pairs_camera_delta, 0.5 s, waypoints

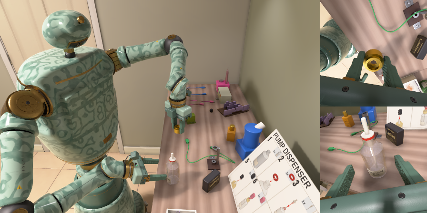R -3 253 854, 89 12 44, 34 46 -82, 79. L 78 93 907, 6 85 52, 65 36 -67, 35. Base. Camera 755, -6 -85 -52

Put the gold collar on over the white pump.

R: position x=+0 y=+0 z=+0 | L: position x=-32 y=+61 z=-81 rotation rx=+0.2 ry=+6.8 rz=+3.8 grip=-4 | base forward=+0 left=+0 turn_left=+0.0
